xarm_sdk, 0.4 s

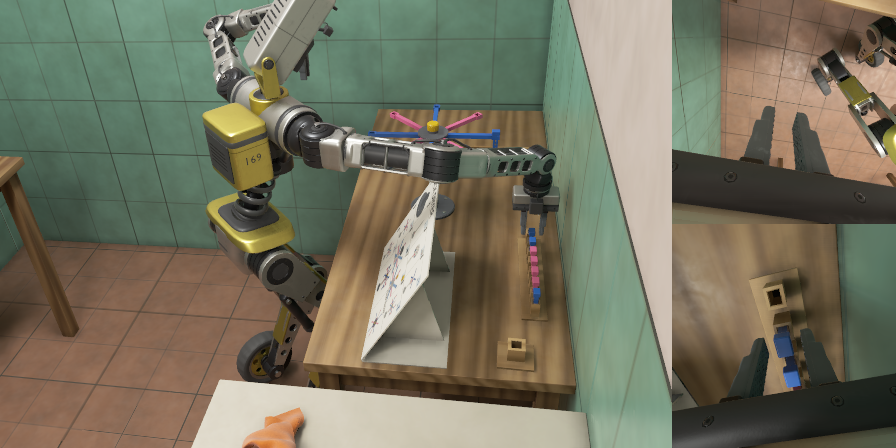R 488 -516 79, 0 0 -100, 72 -69 0, 34. L 304 276 316, 0 0 -100, -73 -69 0, 20. Base. Camera -673 -1497 1165, 41 71 -58, 83 -55 -8
right.set_servo_cartesian([487.6, -515.8, 79.4, 179.9, -0.1, 46.4])
right.set_gripper_position(262)
left.set_servo_cartesian([304.3, 275.9, 316.3, 179.8, 0.1, -46.6])
left.set_gripper_position(154)
base.move(0.0, 0.0, 0.0)

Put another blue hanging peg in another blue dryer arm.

right.set_servo_cartesian([487.5, -515.8, 79.4, 179.9, -0.1, 46.4])
right.set_gripper_position(0)
left.set_servo_cartesian([304.3, 276.0, 316.3, 179.8, 0.1, -46.6])
base.move(0.1, 0.0, 0.0)
